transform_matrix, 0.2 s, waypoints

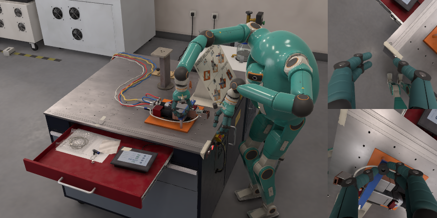R 564 40 907, 0 1 -100, 99 -16 0, 16, tips 0 -17 144, 12 18 146, -12 15 145. L 456 273 944, 37 1 -93, 0 -100 -1, 47, tips 0 33 146, 12 -32 146, -12 -31 146. Base. Camera 1083 1637 2002, -22 -82 -54, -96 27 -3
right matrix: 0.160 0.987 0.001 0.564 0.987 -0.160 0.012 0.040 0.012 0.000 -1.000 0.907; gripper: 0.016; thumb: 0.000 -0.017 0.144; index: 0.012 0.018 0.146; middle: -0.012 0.015 0.145
left matrix: 0.927 0.000 0.374 0.456 -0.003 -1.000 0.006 0.273 0.374 -0.007 -0.927 0.944; gripper: 0.047; thumb: 0.000 0.033 0.146; index: 0.012 -0.032 0.146; middle: -0.012 -0.031 0.146
base: 0.000 0.000 0.000

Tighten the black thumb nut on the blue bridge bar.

right matrix: 0.626 0.780 0.000 0.563 0.780 -0.626 0.015 0.042 0.012 -0.009 -1.000 0.907; gripper: 0.002; thumb: 0.000 -0.001 0.137; index: 0.012 0.001 0.140; middle: -0.012 0.003 0.140
left matrix: 0.927 -0.001 0.374 0.456 -0.003 -1.000 0.006 0.274 0.374 -0.006 -0.927 0.945; thumb: 0.000 0.033 0.145; index: 0.012 -0.031 0.146
